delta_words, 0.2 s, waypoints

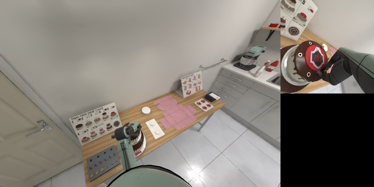R -28 782 392, 34 94 -4, 13 0 99, 4, tips 20 39 149, 22 71 150, 8 53 84, -13 50 74. Base. Head 13 42. Camera 1816, 0 67 74, 100 0 0

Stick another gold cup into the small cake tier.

R open 1t500499500i500501500m500500500r500500501 B500500500 E500500
